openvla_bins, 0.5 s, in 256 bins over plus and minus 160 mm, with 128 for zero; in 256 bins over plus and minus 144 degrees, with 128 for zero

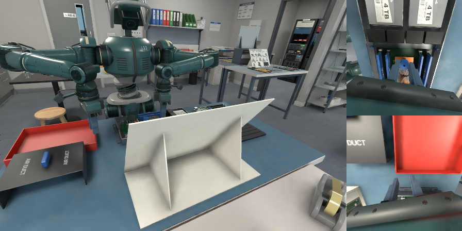R -302 49 628, -5 89 44, -63 -37 68, 30. L -51 -6 809, -5 90 44, 24 44 -86, 24. Base. Camera 419, 5 -89 -44

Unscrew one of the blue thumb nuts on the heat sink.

128 128 128 128 128 128 70 128 128 128 128 128 128 90 128 128 128
